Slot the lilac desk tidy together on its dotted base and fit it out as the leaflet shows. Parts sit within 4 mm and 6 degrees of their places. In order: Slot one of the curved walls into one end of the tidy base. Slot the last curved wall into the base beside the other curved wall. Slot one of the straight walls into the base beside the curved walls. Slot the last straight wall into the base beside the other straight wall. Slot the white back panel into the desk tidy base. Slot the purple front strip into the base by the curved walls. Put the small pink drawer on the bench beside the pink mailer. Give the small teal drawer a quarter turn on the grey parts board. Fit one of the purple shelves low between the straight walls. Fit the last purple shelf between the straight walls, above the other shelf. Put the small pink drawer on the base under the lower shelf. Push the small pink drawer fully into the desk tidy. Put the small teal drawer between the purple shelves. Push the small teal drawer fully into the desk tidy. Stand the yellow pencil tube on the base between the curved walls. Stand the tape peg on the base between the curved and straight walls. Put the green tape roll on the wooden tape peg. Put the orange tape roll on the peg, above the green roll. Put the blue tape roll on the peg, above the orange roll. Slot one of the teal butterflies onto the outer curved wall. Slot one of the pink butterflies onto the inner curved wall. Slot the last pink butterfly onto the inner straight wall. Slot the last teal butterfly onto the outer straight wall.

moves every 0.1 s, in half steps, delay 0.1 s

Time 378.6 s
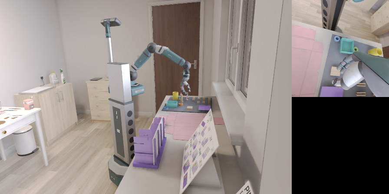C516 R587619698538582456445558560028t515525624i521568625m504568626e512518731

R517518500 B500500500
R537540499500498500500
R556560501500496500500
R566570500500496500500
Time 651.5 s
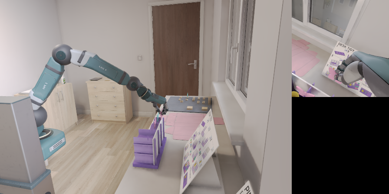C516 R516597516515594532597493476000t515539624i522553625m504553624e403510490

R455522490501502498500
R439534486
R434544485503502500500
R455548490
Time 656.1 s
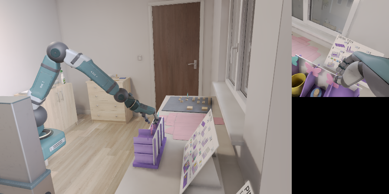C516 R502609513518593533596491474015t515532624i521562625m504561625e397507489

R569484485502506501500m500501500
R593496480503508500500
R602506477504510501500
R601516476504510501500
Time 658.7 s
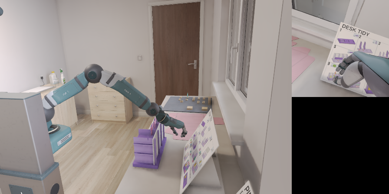C516 R542634521520591535593494463016t515531624i521562625m504563625e432536503

B541500502
B544500502
B548500502
B551500502
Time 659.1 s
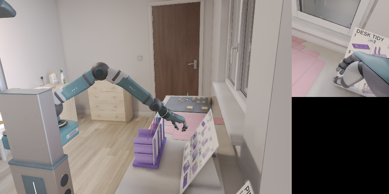C516 R546633540520591535593494464016t515531624i521562625m504563625e437536520

B554500503
B558500503
B560500503
B562500503
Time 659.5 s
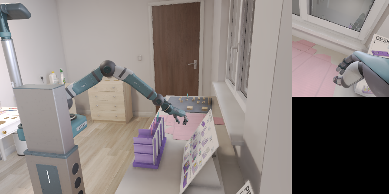C516 R552633565520591536593494464016t515531624i521562625m504563625e442536544

B565500504
B567500504
B569500503
B570500503
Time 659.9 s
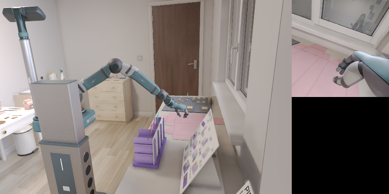C516 R558634595519591536594494465016t515531624i521562625m504563625e449536572

B572501504
B572501504
B573500502
B574500501
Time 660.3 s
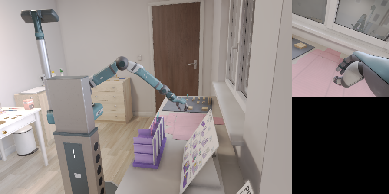C516 R564634625519591536594494466016t515531624i521562625m504563625e455536604

B575500503
B575500504
B575500504
B574501504
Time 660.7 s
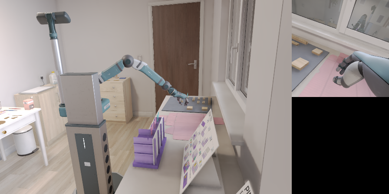C516 R571634662519591536594494467016t515531624i521562625m504563625e462536637

B574501504
B573500502
B571500501
B570500503
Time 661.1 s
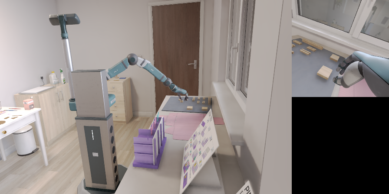C516 R577634692518591536595494468016t515531624i521562625m504563625e469536669

R500500500 B569500504
B566500504
B565500504
B562500503
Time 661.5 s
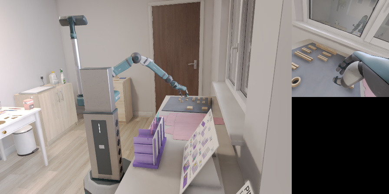C516 R583634727518591536595494469016t515531624i521562625m504563625e474536700

B560500503
B557500503
B554500503
B551500502
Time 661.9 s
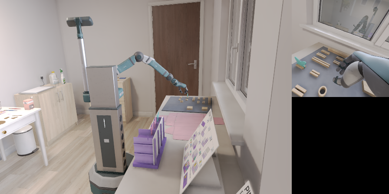C516 R587634751518591536595494470016t515531624i521562625m504563625e479536727

B548500502
B544500502
B541500502
B537500502
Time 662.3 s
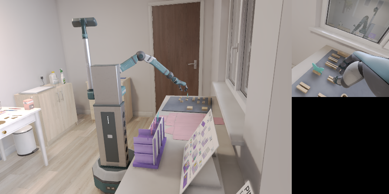C516 R591634775517591537595494470016t515531624i521562625m504563625e482536748

B533500502
B529500502
B525500501
B521500501
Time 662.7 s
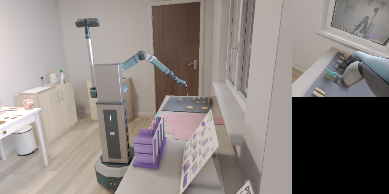C516 R593634790517591537595494471016t515531624i521562625m504563625e485536763

B517500501
B513500500
B508500500
hold
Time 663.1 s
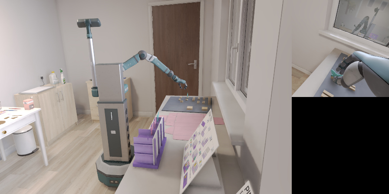C516 R594634798517591537596494471016t515531624i521562625m504563625e486536771

hold
hold
hold
R514508498497498500500
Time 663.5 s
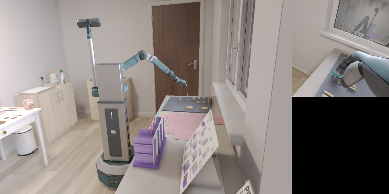C516 R594634798517591537596494471016t515531624i521562625m504563625e486536772

R529516491494498501500
R541524487494498501500
R546528486494496501500
R543524488494496501500
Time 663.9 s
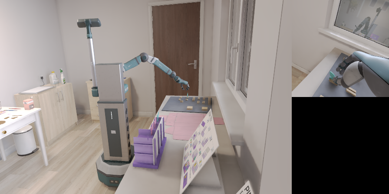C516 R600638796515593534596494473016t515531624i521562625m504563625e490542772

R531518490496498499500
R517510493
hold
hold
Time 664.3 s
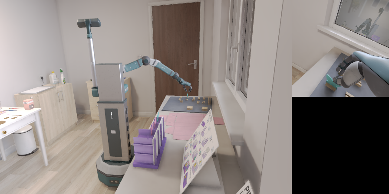C516 R606641794515594531596493474016t515531624i521562625m504563625e494551771

hold
R500522500
R500544500
R502552501
R500546500
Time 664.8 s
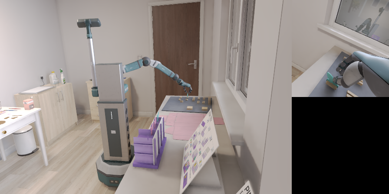C516 R606646794515594531596493474016t515531624i521562625m504563625e495554771

R498528499
R500508500500500500500
R500500500
Rt500505500i500495500m500495500
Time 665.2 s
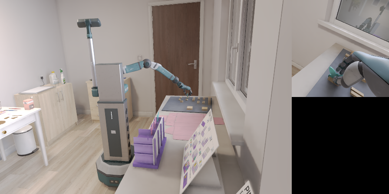C516 R606652794515594531596493474016t515531624i521562625m504563625e496558771

hold
Ri500495500m500495500
Rt500504500i500494500m500495500
Rt500504500i500495500m500495500
